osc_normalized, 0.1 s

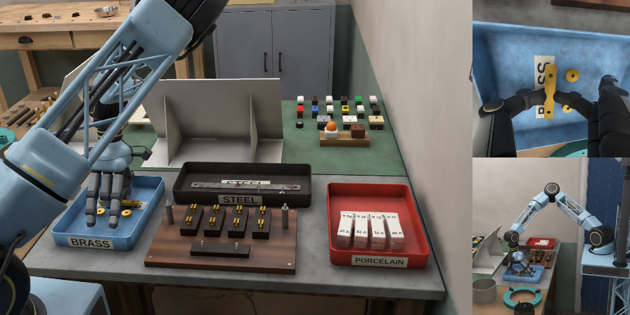R 617 90 -1, -18 -1 -98, -98 -2 18, 11, tips 0 -20 157, 30 101 175, 0 13 160, -30 96 176. Camera -278 -450 686, 84 20 -50, 20 -98 -6

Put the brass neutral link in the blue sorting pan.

[0.002, -0.002, -0.007, 0.000, 0.000, 0.000, 1.00, 0.000, 0.000, 0.000, 0.000, 0.000, 0.000, 0.000, 0.000, 0.000, 0.000, 0.000, 0.000]
